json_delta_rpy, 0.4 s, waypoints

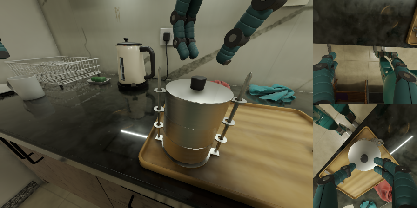R 379 12 1060, 1 0 -100, 66 76 0, 42, tips 0 -30 145, 12 28 146, -12 29 146. L 275 343 1065, 0 0 -100, 0 -100 0, 126, tips 0 75 145, 12 -74 147, -12 -74 147. Base. Head 18 30. Camera 194 27 1069, 82 26 -50, 30 -95 0

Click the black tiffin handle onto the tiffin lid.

{"right": {"position": {"x": 0.0, "y": 0.0, "z": 6.0}, "rotation": {"roll": 0.0, "pitch": -0.3, "yaw": 0.0}, "thumb": {"thumb_x": 0.0, "thumb_y": 0.2, "thumb_z": 0.0}, "index": {"index_x": 0.0, "index_y": 0.8, "index_z": 0.0}, "middle": {"middle_x": 0.0, "middle_y": 0.1, "middle_z": -0.1}}, "left": {"position": {"x": 0.2, "y": 0.0, "z": -0.1}}, "base": {"forward": 0.2, "left": 0.6, "turn_left": 0.0}}
